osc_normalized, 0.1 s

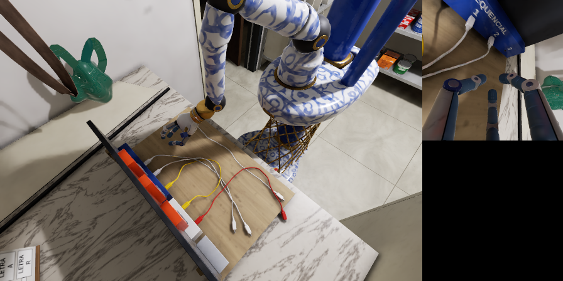R 584 -156 91, 76 -30 -58, -6 -92 39, 27, tips 0 -21 146, 19 11 147, -19 11 147. Base. Camera 678 315 772, -28 -44 -85, -79 61 -6

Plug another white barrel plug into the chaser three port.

[-0.067, -0.015, -0.003, 0.001, 0.005, -0.114, 0.62, 0.000, 0.000, 0.000, 0.000, 0.000, 0.000, 0.000, 0.000, 0.000, 0.000, 0.000, 0.000]
